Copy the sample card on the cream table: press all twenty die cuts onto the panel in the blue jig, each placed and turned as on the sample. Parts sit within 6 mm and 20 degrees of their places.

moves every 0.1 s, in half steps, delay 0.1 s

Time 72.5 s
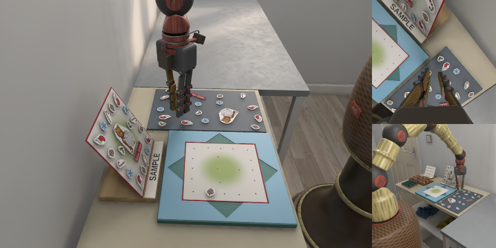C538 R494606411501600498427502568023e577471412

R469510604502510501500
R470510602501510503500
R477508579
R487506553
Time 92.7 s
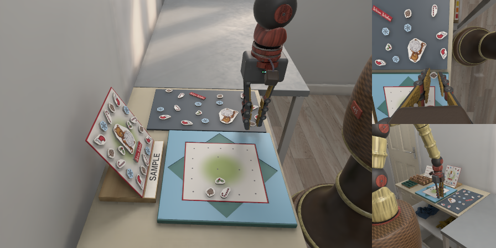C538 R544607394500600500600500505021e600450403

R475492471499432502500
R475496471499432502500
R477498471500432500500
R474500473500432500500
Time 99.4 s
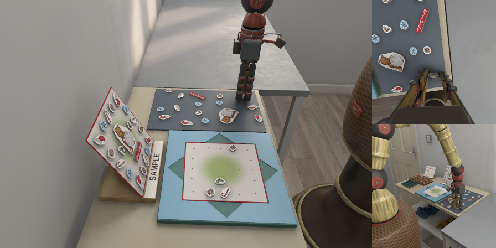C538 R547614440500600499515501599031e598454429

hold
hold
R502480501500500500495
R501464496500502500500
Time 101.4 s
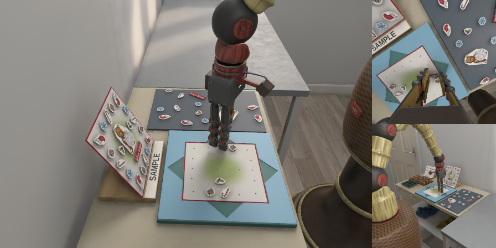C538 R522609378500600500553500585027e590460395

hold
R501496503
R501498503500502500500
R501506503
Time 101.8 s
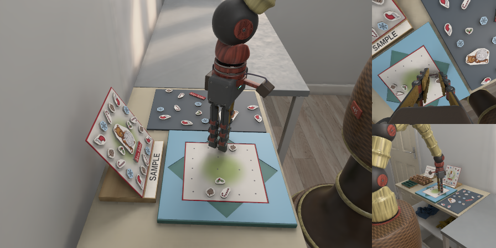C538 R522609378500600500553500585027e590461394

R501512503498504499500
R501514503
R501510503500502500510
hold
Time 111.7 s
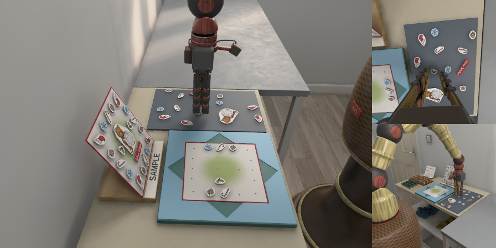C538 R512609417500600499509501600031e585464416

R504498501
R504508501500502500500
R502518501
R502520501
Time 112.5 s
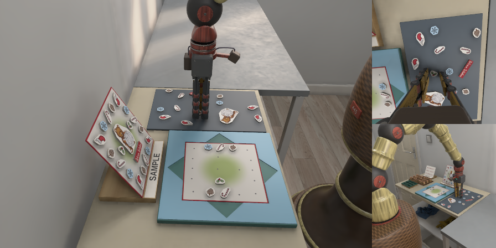C538 R512614417500600499510501600031e583467416

hold
hold
hold
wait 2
R502478501
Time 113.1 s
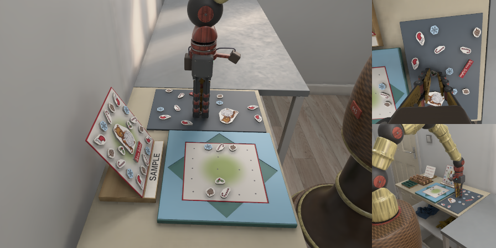C538 R512614417500600499510501600021e583467416

R503462497500504500500
R507458473500518500500
R514470443500538500500
R518478412500554500500
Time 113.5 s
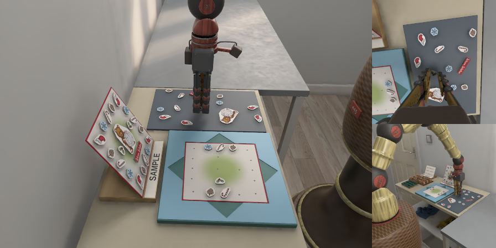C538 R512609415500600499515501599021e585463414

R520480396500566500500
R521486388498570499500
R523494389498572499500
R525506389498572499500
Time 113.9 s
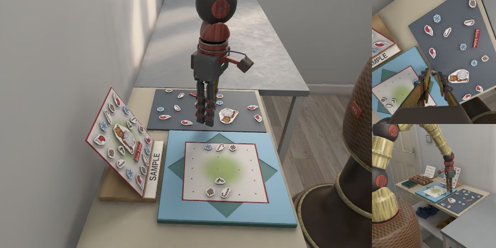C538 R516605394500600500555500583021e588460403

R523512393498570499500
R518514417498550499500
R513510445498528499500
R507502477
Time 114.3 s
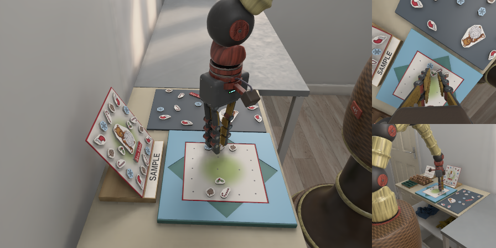C538 R520608373500600500586500551021e589462392

R502498494497504501500
R501496503
hold
hold
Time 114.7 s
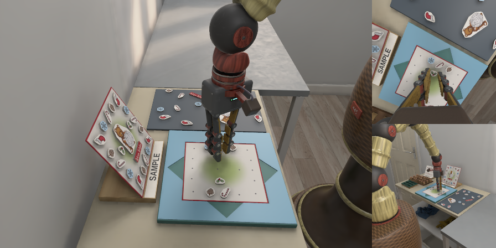C538 R520609370500600499589500546021e589463390

R503502499
R503510499
R502512501
R502510501500500500510
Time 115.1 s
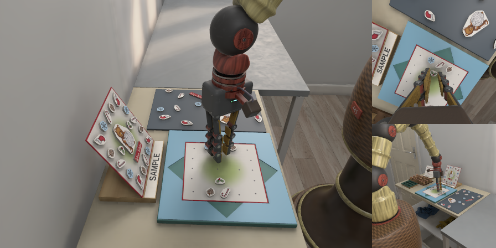C538 R520610369500600499589500546021e589463390

R503504503500500500508
R504502501
hold
hold
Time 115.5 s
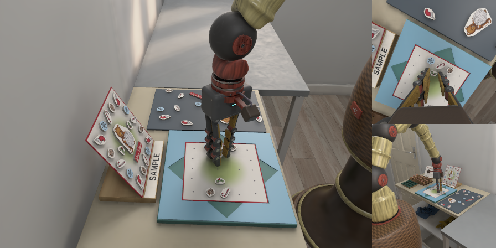C538 R520612369500600499589500546027e588465389

hold
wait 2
R501486503
R499480502
R482482497
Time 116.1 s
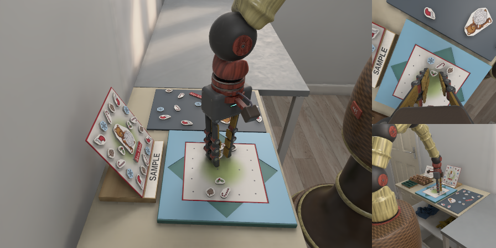C538 R520612369500600499589500546029e588464389

R468494494
R472506495
R489512500
R502508501
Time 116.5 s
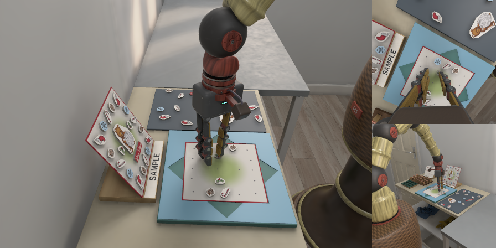C538 R515611368501600499589500546029e586467389

hold
hold
R502488501
R501474507499500502497
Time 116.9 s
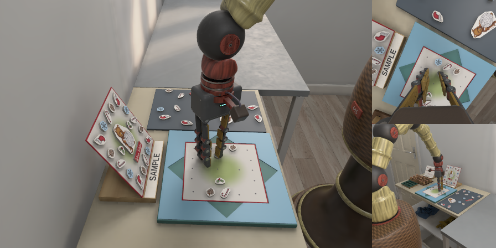C538 R515611368501600499589500546029e586467389

R493468529
R481472557
R471480583500502500500
R462484599
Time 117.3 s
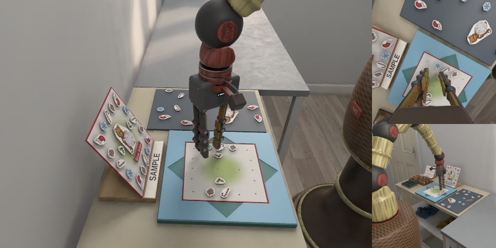C538 R513607374500600499589501546027e587464393

R461488607500502500500
R461492607
R464498606
R462504605
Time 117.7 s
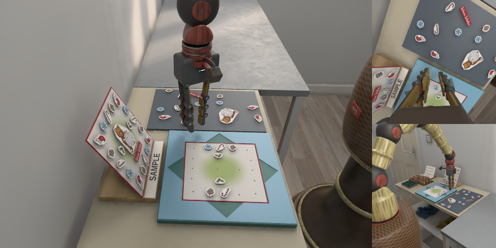C538 R505605395500600499589500545026e583465404

R462512605502502501500
R462516601
R473516579
R483512553
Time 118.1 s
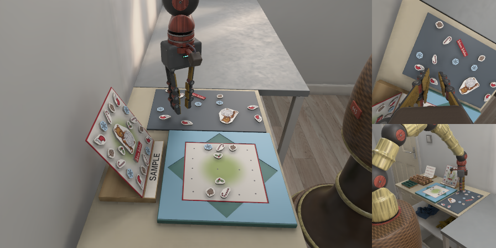C538 R497607416500600499590500544026e578471415

R494502526
hold
hold
hold
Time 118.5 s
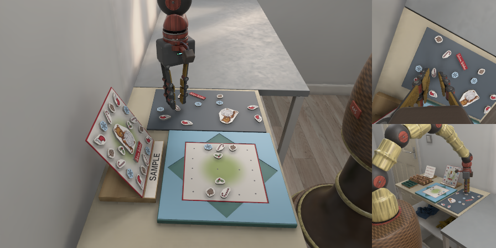C538 R494609423500600499590500544026e577474419

R500510500
R500520500
R502522501
R504514501500500500484
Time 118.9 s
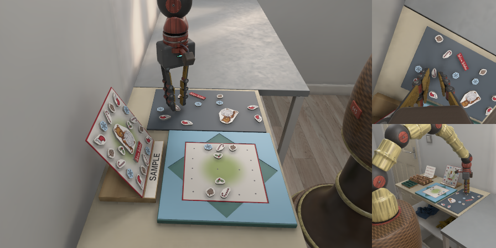C538 R494612423500600500590500544026e576475419

R504504501
R502500501
hold
hold
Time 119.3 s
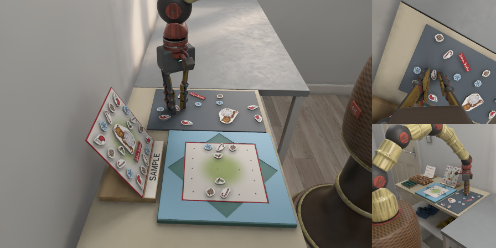C538 R494614423500600500590500544022e575477419

hold
hold
R503496503500500500495
hold
hold
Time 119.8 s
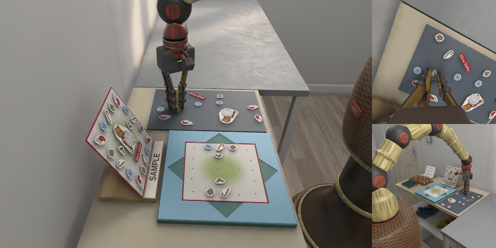C538 R494614423500600500590500544014e575477419

R502496501
R502494501
R502480501
R505464498
R517462479499494502500
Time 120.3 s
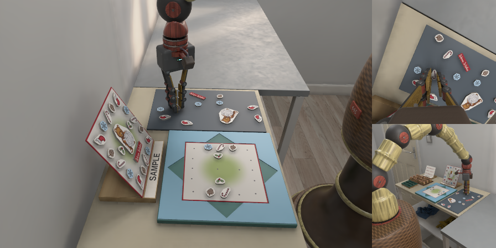C538 R494612423500600500590500544014e575476419

R535474456498488499500
R551482432500482500500
R558482420500480500500
R565484414498478499500
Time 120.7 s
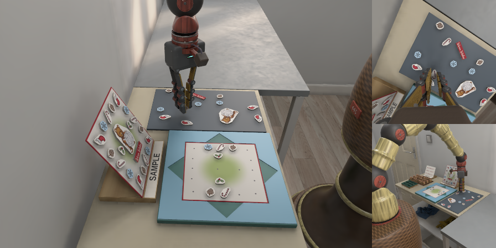C538 R502607412499600500585501552014e580469414

R564486416499478497500
R564490416499478497500
R562492415498478499500
R562496415498478499500
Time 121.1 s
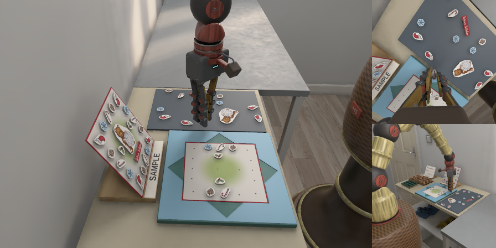C538 R514605394500600500576500565014e587462405

R564498416498478499500
R564502416498476499500
R564506416498476499500
R562508415498478499500
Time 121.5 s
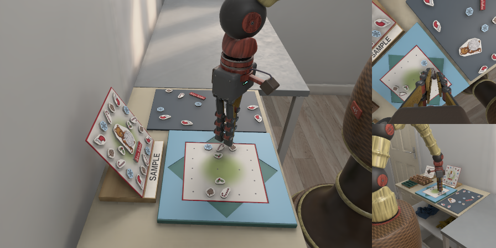C538 R527606376500600499564501577014e593458395

R561510419498480499500
R549508436498484499500
R533506460
R516502483
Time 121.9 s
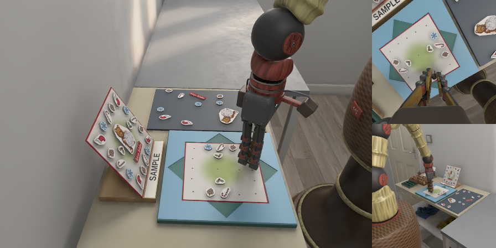C538 R537609361500600499554501584014e598457386

hold
hold
hold
R502502501
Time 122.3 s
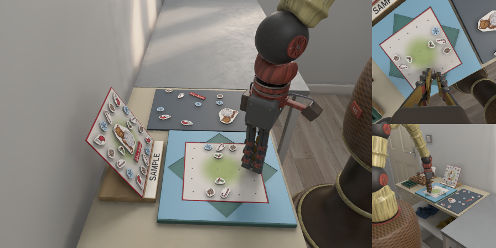C538 R538609359500600499554501584014e598457384

R503510499
R504514500
R504510501499500502510
R501502503499500502508
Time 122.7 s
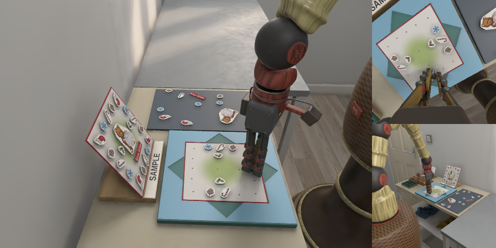C538 R539612359500600499554501584014e597459384

R501498503
hold
R502498501
hold
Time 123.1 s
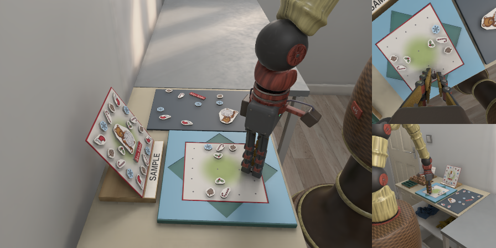C538 R538612359500600499554501584018e597459384

hold
hold
hold
hold
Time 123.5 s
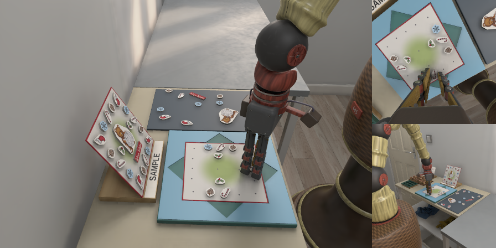C538 R538612359500600499554501584022e597459384

hold
R501488503
R500480500
R493482491
R488494480
R490506483
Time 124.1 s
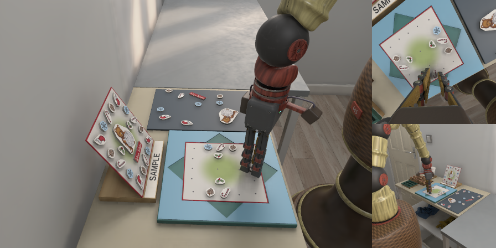C538 R538610358500600498554502584022e598458384

R494512493
hold
R503504503
hold
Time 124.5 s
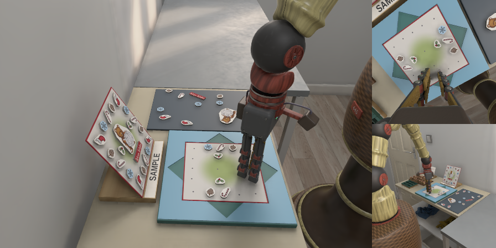C538 R536611356500600499554501584022e596460382

hold
R502488501
R501474507500498500540
R499468530500498500540
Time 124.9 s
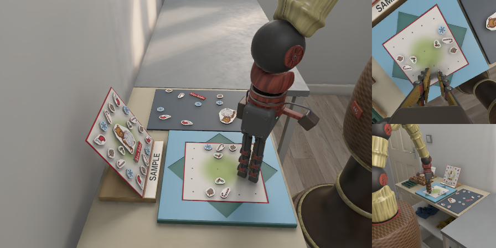C538 R536611356500600499554501584022e596460382

R500474560500498500540
R497480587500498500540
R493482603500498500540
R491488608500498500540
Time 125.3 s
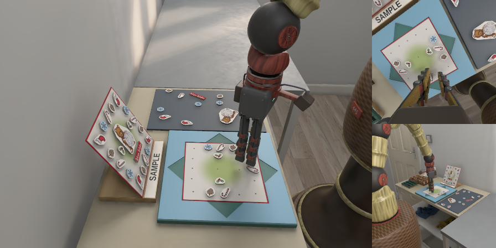C538 R535606366500600499552501585024e598455389

R491494608500498500540
R494500607500496500540
R493504609502496501536
R493512609
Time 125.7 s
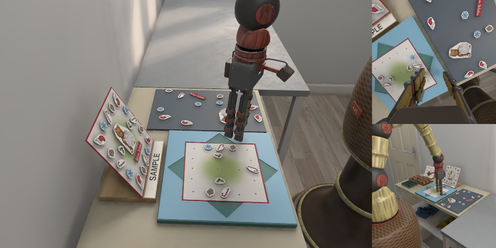C538 R533605389500600498551502586056e597453401

R494518605502498501500
R495516582
R497510555
R499504525
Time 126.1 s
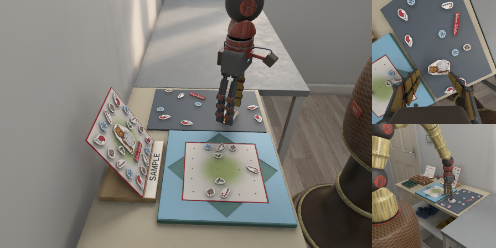C538 R532609409500600498549502587083e594455412

R503500510
hold
hold
R501508503
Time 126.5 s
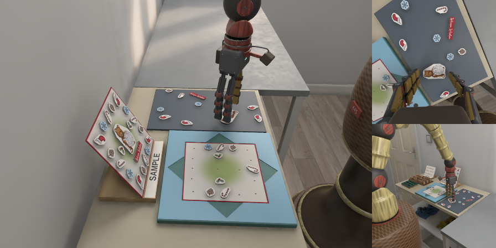C538 R532610412500600499549501587083e594456413

R501520503
R502522501
R502514501500500500483
hold
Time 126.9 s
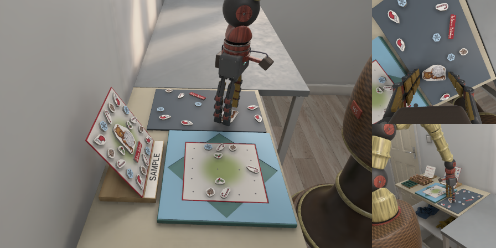C538 R531613413500600499549501587083e592458413

R504502501
hold
hold
hold
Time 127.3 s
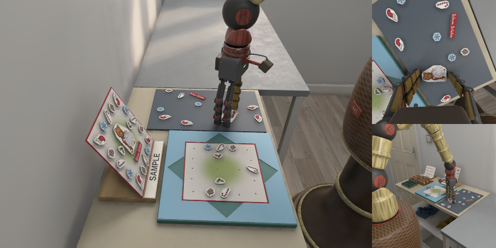C538 R532615412500600499549501587082e591459413

hold
hold
hold
R501478503500500500495
R501462498500502500500
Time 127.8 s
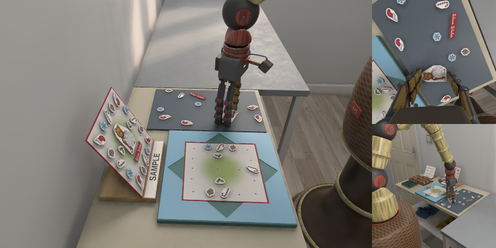C538 R531615412500600499549501587070e591459413

R494460476500516500500
R490472449500532500500
R482480422500548500500
R478482405500558500500
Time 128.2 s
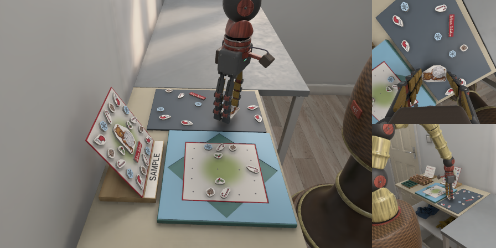C538 R530608408500600499559501581070e594456410

R476484398498562499500
R476488398498564499500
R477494400497564501500
R477500402497564501500
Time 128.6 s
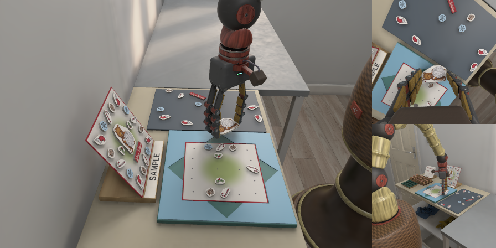C538 R525606387500600500587500549070e593457399

R477506400497564501500
R478512405498560499500
R485514425500542500500
R490508451499524502500
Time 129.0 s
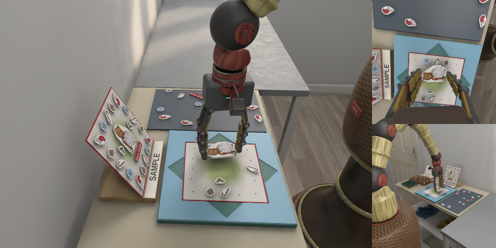C538 R520608366501600500600499506070e590463388

R496500479
hold
hold
hold
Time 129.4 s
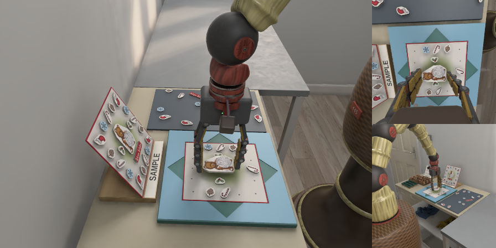C538 R518609360500600499600500496070e589465385

R503506499
R501512498
R503514499
R502508501500500500510
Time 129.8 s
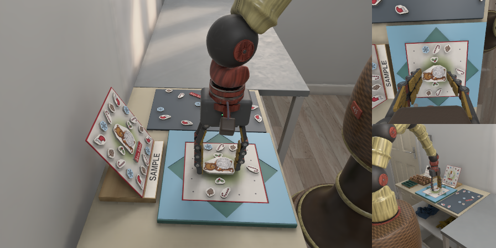C538 R518611359500600499600500496070e588466384

R503504503500500500509
hold
hold
R502496501
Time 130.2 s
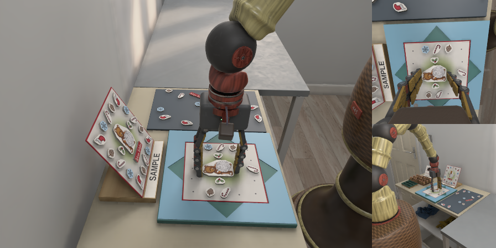C538 R518613359500600500600500496070e587468384

hold
hold
hold
hold
R504488501
